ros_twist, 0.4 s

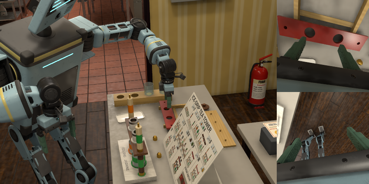R 419 -270 317, 0 0 -100, -10 -100 0, 110. L 391 472 99, -1 0 -100, 67 -75 0, 78. Base. Camera 1287 -881 1055, -55 68 -48, 80 60 -6

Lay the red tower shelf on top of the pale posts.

right_twist: {linear: {x: 0.000, y: 0.000, z: 0.000}, angular: {x: 0.00, y: 0.00, z: 0.00}}
right_gripper: {position: 0.110}
left_twist: {linear: {x: 0.005, y: -0.007, z: -0.074}, angular: {x: 0.03, y: -0.01, z: 0.02}}
left_gripper: {position: 0.078}
cmd_vel: {linear: {x: 0.000, y: 0.000}, angular: {z: 0.000}}
